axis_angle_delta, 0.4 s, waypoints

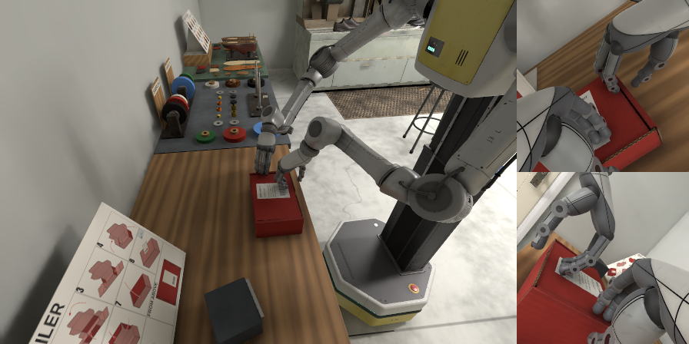R 614 -81 83, 22 43 -87, 25 84 48, 24, tips 15 31 134, 25 71 136, 7 71 135, -12 71 132. L 527 2 97, -16 -6 -99, -99 4 16, 37, tips 14 -24 134, 25 -77 135, 6 -78 136, -11 -77 132. Base. Camera 718 653 715, -8 -75 -65, -99 13 -2

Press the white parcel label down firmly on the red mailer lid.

right position: 0.0 -0.2 1.1; rotation: -0.83 0.55 -0.03 0.5; gripper: 3.2; thumb: -0.1 -0.6 0.0; index: 0.0 0.6 -0.1; middle: -0.1 0.4 -0.1; ring: 0.0 0.5 0.0
left position: -0.3 0.3 1.3; rotation: 0.02 1.00 0.05 0.9; gripper: 4.5; thumb: -0.1 0.5 0.0; index: 0.0 -0.5 0.0; middle: 0.0 -0.5 0.1; ring: 0.0 -0.5 0.0
base: 0.0 0.0 0.0
